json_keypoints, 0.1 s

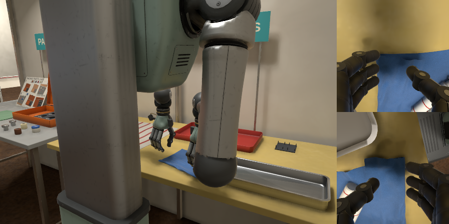R 316 -67 868, 0 0 -100, -96 27 -1, 40, tips 0 -30 145, 23 28 147, 0 28 146, -23 28 147. L 386 157 868, 1 1 -100, 96 -27 0, 40, tips 0 30 145, 23 -28 146, 0 -28 147, -23 -28 147. Base. Camera -464 -425 1281, 81 53 -24, 54 -84 -2
{"right": {"points": [315.2, -66.2, 988.1, 344.6, -74.7, 868.3, 287.0, -58.5, 868.0], "thumb": [0.0, -29.7, 145.3], "index": [23.0, 27.6, 146.7], "middle": [0.0, 27.9, 146.4], "ring": [-23.0, 27.7, 147.0]}, "left": {"points": [385.3, 155.9, 987.9, 414.9, 148.4, 868.0, 357.2, 164.8, 867.8], "thumb": [0.0, 29.6, 145.2], "index": [23.0, -27.8, 146.4], "middle": [0.0, -28.1, 146.7], "ring": [-23.0, -28.0, 146.6]}, "base": [0.0, 0.0, 0.000]}

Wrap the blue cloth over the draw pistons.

{"right": {"points": [339.3, -70.9, 989.7, 369.1, -79.6, 869.9, 310.7, -63.3, 869.5], "thumb": [0.0, -30.6, 145.5], "index": [23.0, 27.6, 146.6], "middle": [0.0, 27.3, 146.8], "ring": [-23.0, 27.8, 146.9]}, "left": {"points": [414.7, 151.3, 988.7, 444.3, 143.8, 868.8, 386.5, 160.2, 868.6], "thumb": [0.0, 30.0, 145.0], "index": [23.0, -27.2, 146.3], "middle": [0.0, -27.6, 147.4], "ring": [-23.0, -27.5, 146.6]}, "base": [-0.2, -0.1, 0.000]}
